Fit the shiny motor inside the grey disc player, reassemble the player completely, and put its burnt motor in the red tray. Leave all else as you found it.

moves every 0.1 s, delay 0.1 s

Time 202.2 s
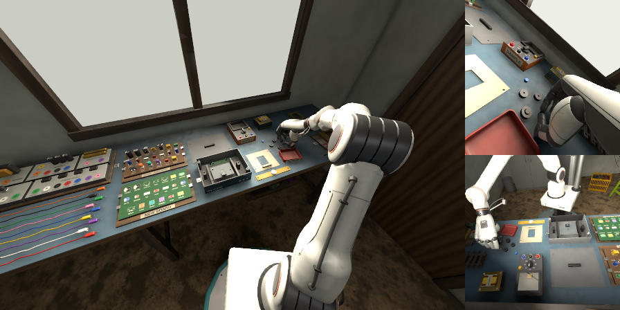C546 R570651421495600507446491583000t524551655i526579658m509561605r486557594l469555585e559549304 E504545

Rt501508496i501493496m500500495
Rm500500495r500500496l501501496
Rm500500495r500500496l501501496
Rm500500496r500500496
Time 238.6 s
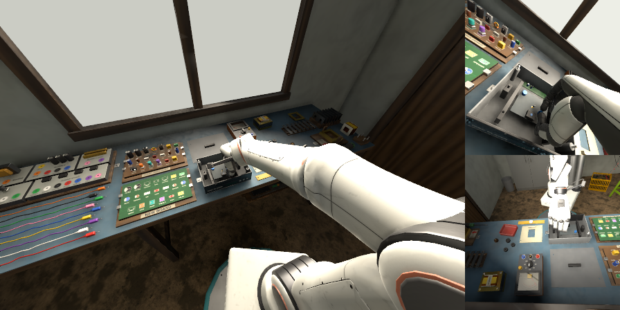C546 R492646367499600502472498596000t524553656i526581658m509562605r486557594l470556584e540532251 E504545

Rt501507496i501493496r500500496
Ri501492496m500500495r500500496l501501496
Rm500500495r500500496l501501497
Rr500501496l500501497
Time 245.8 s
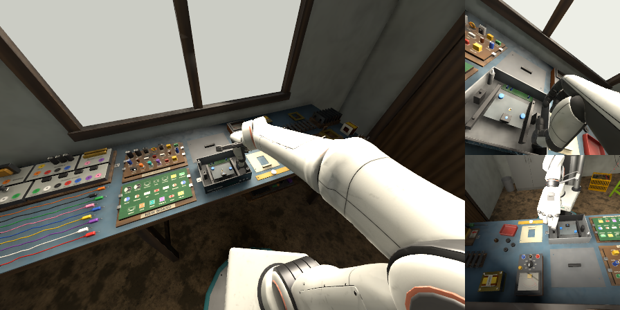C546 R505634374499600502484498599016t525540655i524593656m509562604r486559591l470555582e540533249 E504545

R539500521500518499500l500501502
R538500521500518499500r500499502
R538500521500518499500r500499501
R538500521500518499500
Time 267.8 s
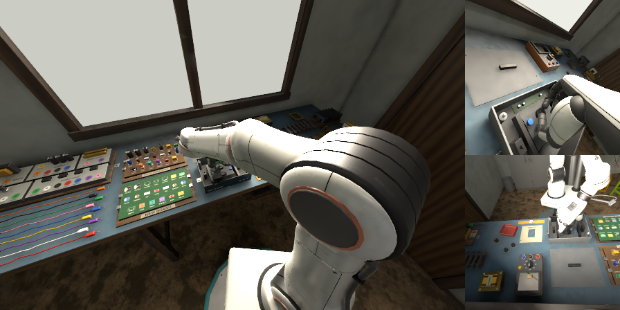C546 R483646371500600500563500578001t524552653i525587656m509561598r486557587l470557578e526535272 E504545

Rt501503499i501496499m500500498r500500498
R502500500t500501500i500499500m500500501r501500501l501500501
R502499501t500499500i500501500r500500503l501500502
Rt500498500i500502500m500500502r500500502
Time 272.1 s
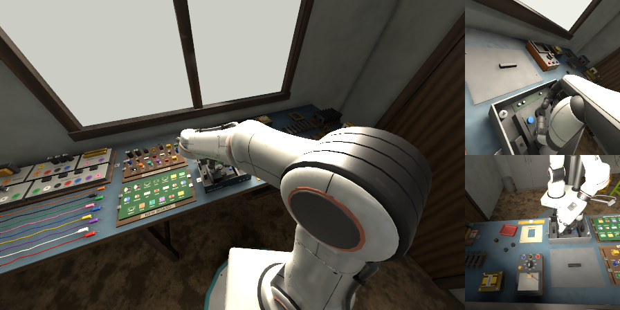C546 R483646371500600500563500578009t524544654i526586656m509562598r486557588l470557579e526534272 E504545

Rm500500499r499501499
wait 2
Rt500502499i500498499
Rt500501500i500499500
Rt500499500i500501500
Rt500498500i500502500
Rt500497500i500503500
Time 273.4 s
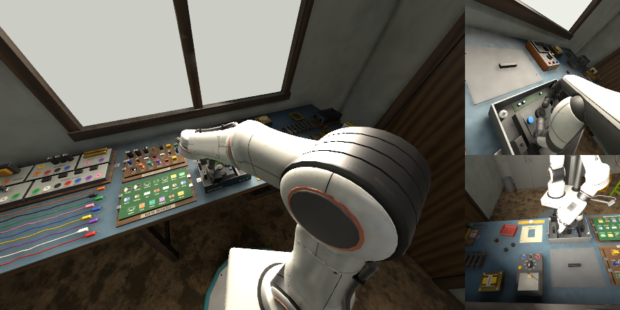C546 R483647371500600500563500578016t524540654i525591656m509562598r486558587l469557579e526535272 E504545

Rr500500503l500500502
Rm500500503r500500503l500500502
Rr500500503l501500502
R500498500r500499502l501500502
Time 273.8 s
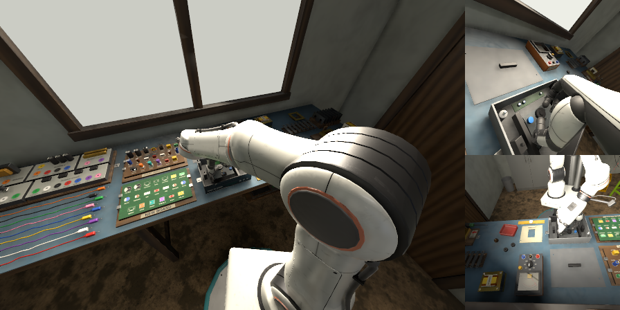C546 R483647371500600500563500578015t524541654i524593656m509562604r486558591l469557582e526534272 E504545

Rr500499502l501499501
Rl500499501
Rl501499501
hold
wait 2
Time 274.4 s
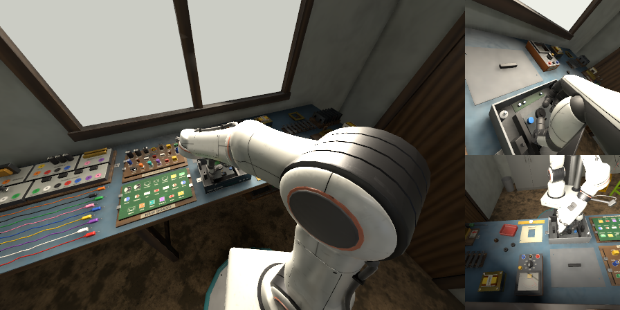C546 R483646371500600500563500578015t524541654i524593656m509562605r486557594l470556584e525535272 E504545

Rt500505500i501495500
hold
Ri500495500
Rt500502500i500495500
Rt500499499i500498499m500500499r500500499
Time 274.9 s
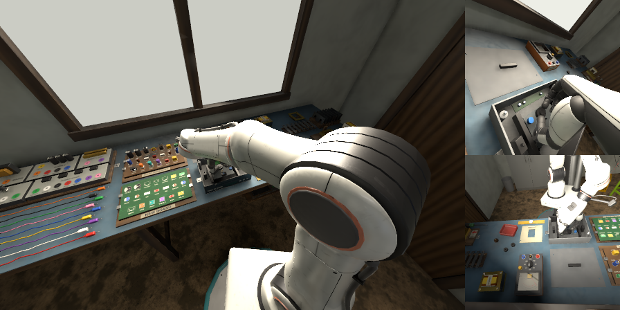C546 R483646371500600500563500578009t524545655i525588657m509562605r486557594l470556584e525535272 E504545

Rt501501499i501497498m500500497r500501496l500500498
Rm500499495r500500496l500500496
Rt500504499i500496499m500500495r500500496
Ri500497500m500500496r500501496l501501497
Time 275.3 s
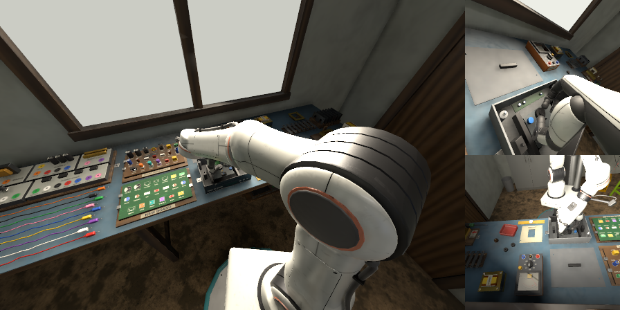C546 R483646371500600500563500578008t525544654i526586656m509561601r486557590l470556581e525535272 E504545

R501500500m500501497l500501497
hold
Rr500501499
R501499499
hold
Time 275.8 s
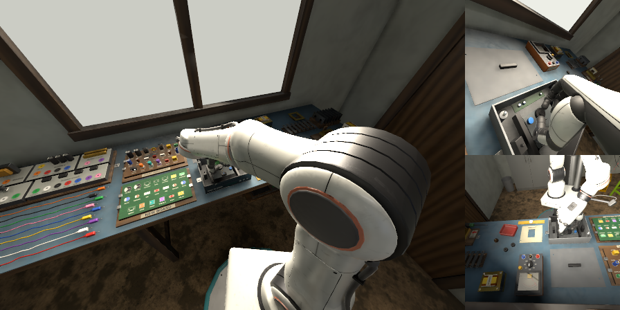C546 R483646371500600500563500578009t524544654i525586656m509562598r486558587l469557578e525535272 E504545

R501499500
R501498500t501505498i501497498m500500498r500500499
R501496500t501506498i501495498m500500497r499501498l501501498
R501495499i501494498m500500497r499501497
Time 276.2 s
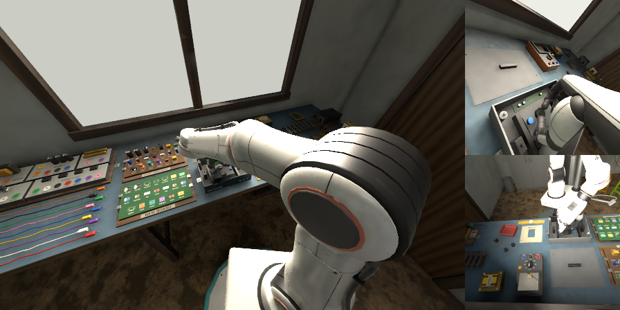C546 R483646371500600500563500578008t524545654i525586657m509562597r486559586l469557578e526534272 E504545

R501494499t501507498m500501497r500501497l500501497
R501494499i501493497m500501497r500501497
R501495500t500508497i501492497m500501497r500501497l500501498
R501496499
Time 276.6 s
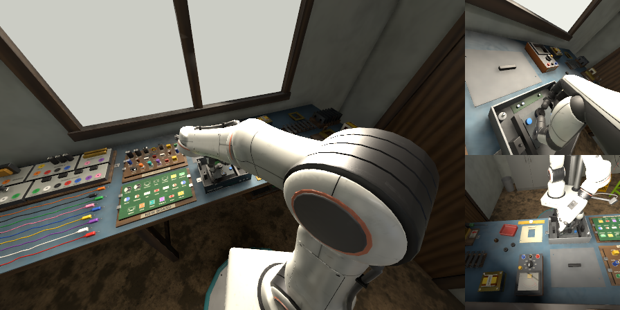C546 R483644371500600500563500578008t525545655i525586657m509563593r486560583l469558575e526534271 E504545

R503497496m500500498r500501498l501501498
R505498493
R506499492
R506499492
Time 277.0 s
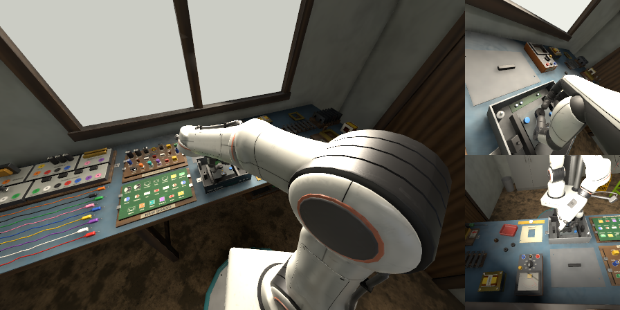C546 R484643369500600500563500578008t524545655i525586657m509564590r486561580l469559573e528534269 E504545

R505499493
R504499495
hold
hold
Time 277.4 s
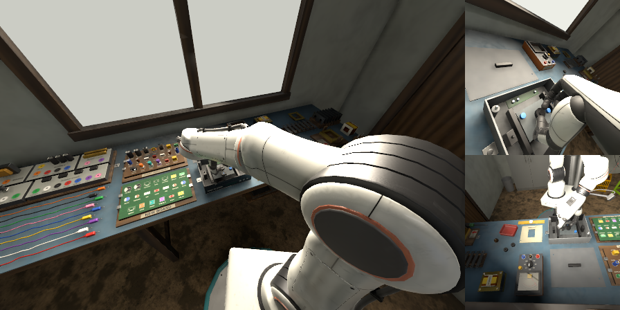C546 R486642367500600500563500578008t524545655i525586657m509564590r486561580l469559573e530533267 E504545

hold
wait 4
R501500500
R501501500
R501502500
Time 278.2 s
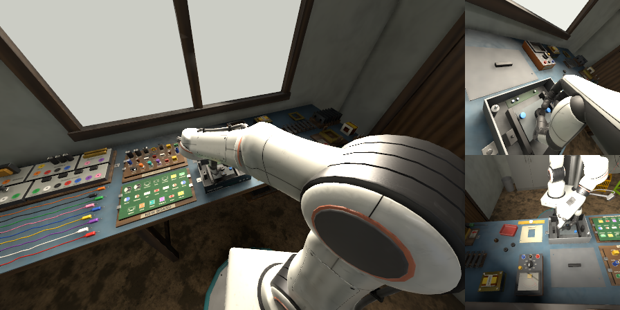C546 R486643367500600500563500578008t524545655i525586657m509564590r486561580l469559573e529533267 E504545

R501502500
R501499500
hold
hold
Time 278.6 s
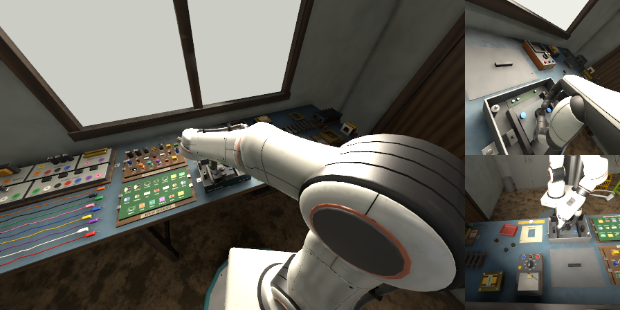C546 R486643367500600500563500578008t524545655i525586657m509564590r486561580l469559573e529533268 E504545

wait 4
R500499499
R500499498
hold
hold
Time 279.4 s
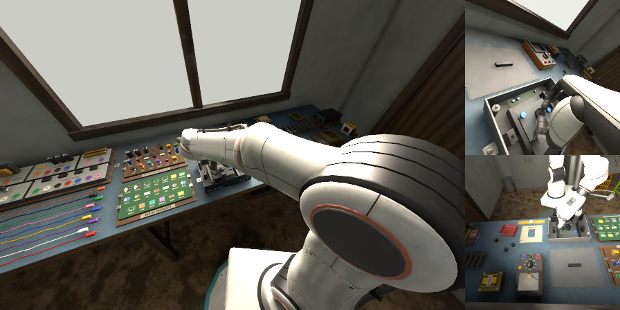C546 R486643367500600500563500578008t524545655i525586657m509564590r486561580l469559573e529533267 E504545

hold
R501501499
hold
R501499500
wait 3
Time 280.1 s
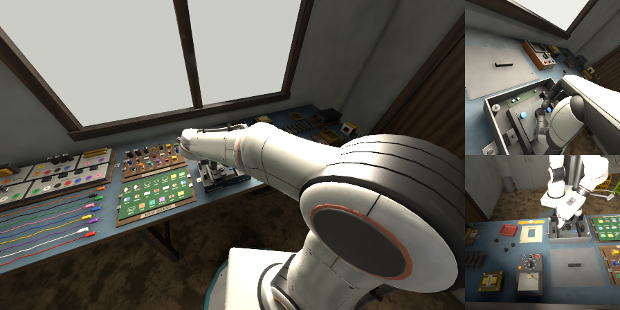C546 R486643367500600500563500578008t524545655i525586657m509564590r486561580l469559573e529533267 E504545

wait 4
R501499500
hold
hold
hold
R500501500
hold
R501499499
Ri501492495m500501499r499501499
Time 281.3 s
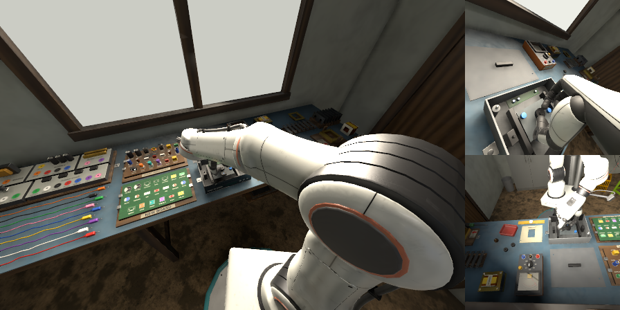C546 R485643367500600500563500578008t524545655i525586657m509564590r486561580l469559573e529533268 E504545

hold
hold
hold
hold
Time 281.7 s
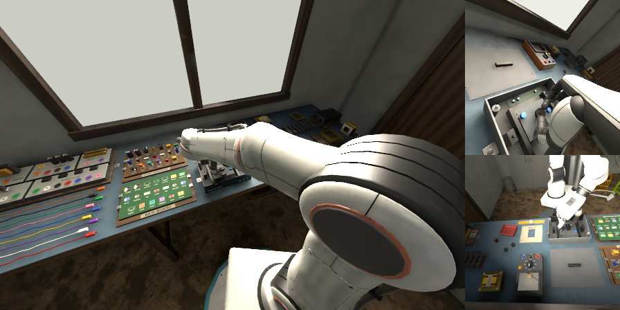C546 R486643367500600500563500578009t524545655i525586657m509565589r485561580l469559572e529533267 E504545

hold
R502499500
R503499501
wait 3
R501500500
R501501500
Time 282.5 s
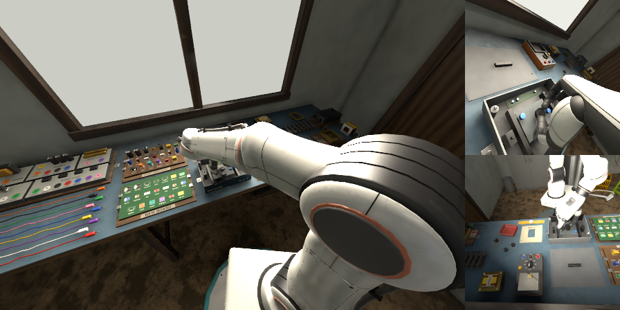C546 R486643367500600500563500578009t524545655i525586657m509565589r485561580l469559572e529533267 E504545

R501502499
R501502499
R501499500
hold
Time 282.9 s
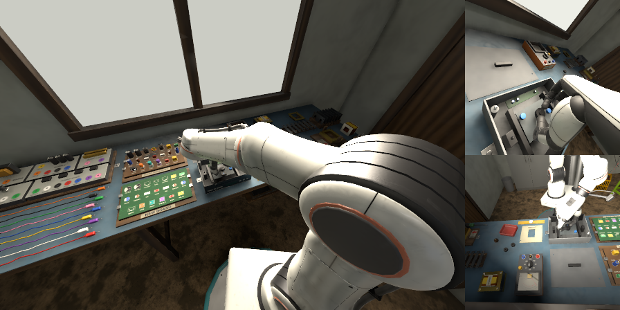C546 R486643367500600500563500578009t524545654i525586656m509565589r485561580l469559572e529533268 E504545

hold
hold
R501499499
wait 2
R501499498
R500498497
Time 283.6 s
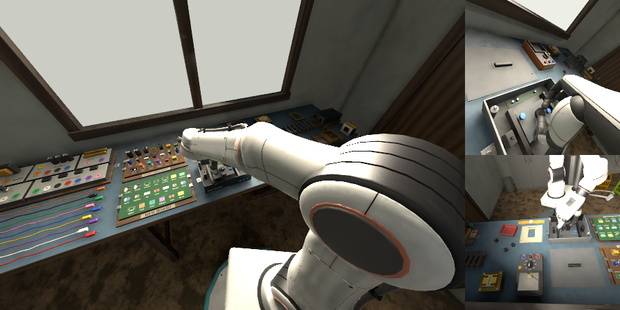C546 R486643367500600500563500578009t524545655i525586656m509565589r485561580l469559572e529533268 E504545

hold
R501499499
R501500499
R501501499
R501502500
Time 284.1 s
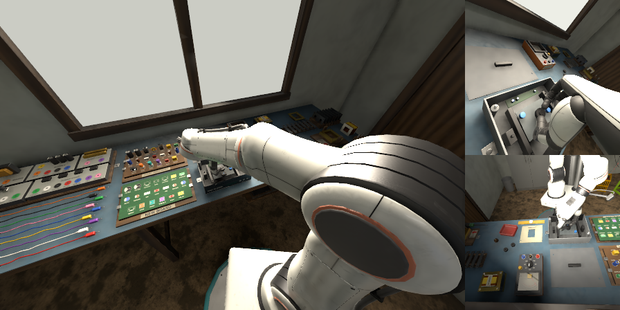C546 R486643366500600500563500578009t524545655i525586656m509565589r485561580l469559572e529533267 E504545

R501502500
R501499499
hold
hold
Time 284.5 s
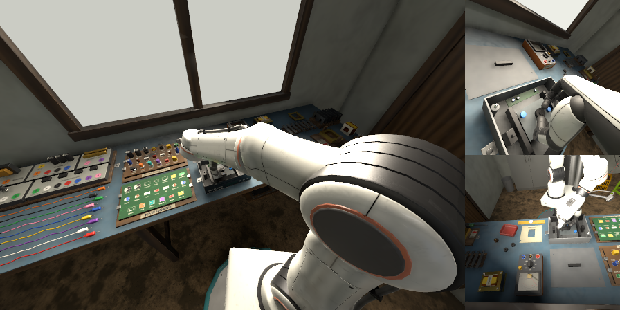C546 R486644366500600500563500578009t524545655i525586656m509565589r485561580l469559572e529533267 E504545

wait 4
R501499501
hold
Rt502508497i501492497
hold
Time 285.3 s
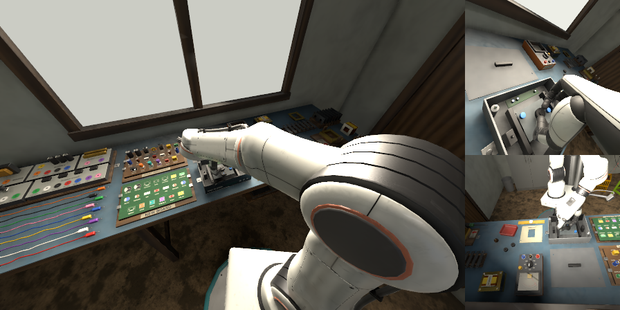C546 R486643367500600500563500578009t524545655i525586656m509565589r485561580l469559572e529533267 E504545

R501500500
R501501500
hold
R501499500
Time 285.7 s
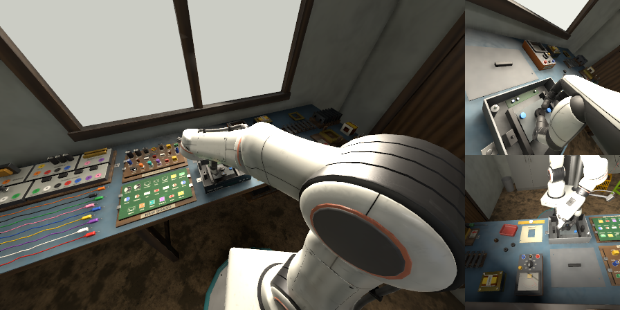C546 R486643367500600500563500578009t525545655i525586657m509565589r485561580l469559572e529533267 E504545

hold
hold
R501500499
hold
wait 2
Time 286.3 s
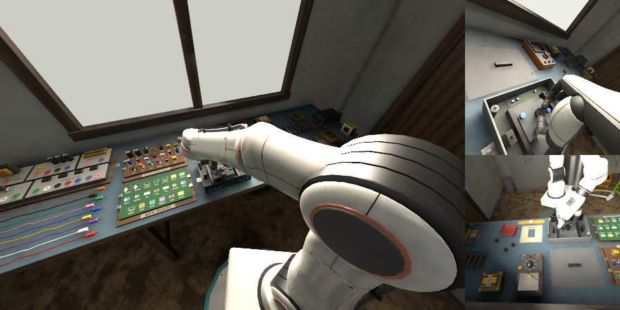C546 R486643367500600500563500578009t525545655i525586657m509565589r485561580l469559572e529533267 E504545

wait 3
R500500499
hold
hold
R501500499
hold
hold
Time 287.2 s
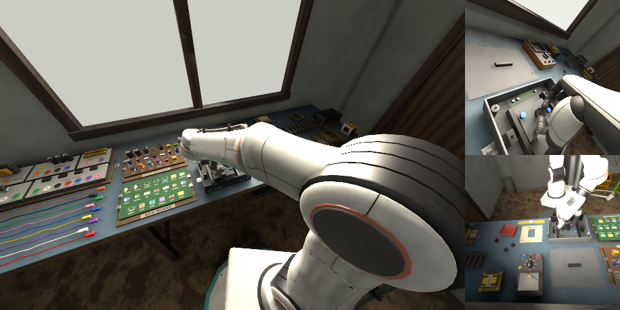C546 R486643367500600500563500578009t525545655i525586657m509565589r485561580l469559572e529533267 E504545

hold
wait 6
R500499499
hold
hold
